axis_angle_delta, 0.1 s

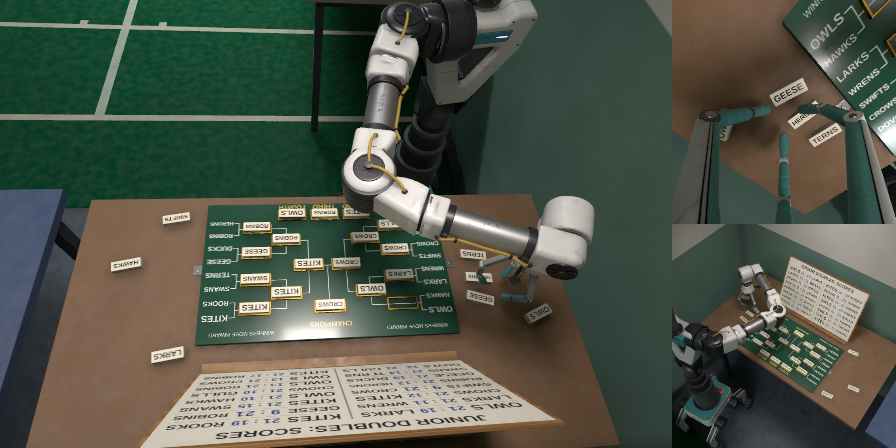R 579 -70 856, 0 0 -100, -100 -8 1, 49, tips 0 -31 200, 27 16 199, -27 16 199. Base. Camera 826 -595 1743, -47 18 -87, 24 97 8

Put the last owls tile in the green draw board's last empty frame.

position: 4.1 5.2 0.0; rotation: 0.13 -0.06 0.99 3.5; gripper: 4.9; thumb: 0.0 0.0 0.0; index: 0.0 0.0 0.0; middle: 0.0 0.0 0.0
